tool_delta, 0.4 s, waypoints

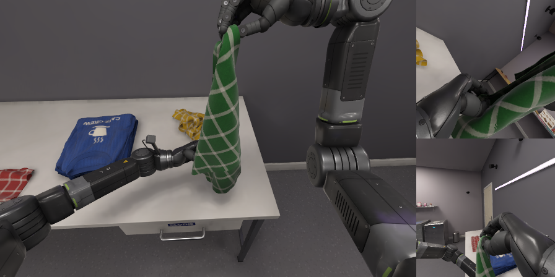R 35 100 345, -74 53 -41, -67 -56 48, 0, tips 14 44 122, 21 55 125, 4 55 124, -13 51 122, -28 53 109. L 23 476 378, 90 9 -42, -42 0 -91, 0, tips 14 -45 121, 21 -56 124, 4 -56 124, -12 -53 122, -27 -56 110. Base. Head -3 45. Camera 1484, 0 71 70, 100 0 0

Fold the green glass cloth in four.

R507497501500500500500t502509496i499492496m500498499l500500500 L503505503500500500500t502492497i500507497m500501500r500498500l500499500 B474499501
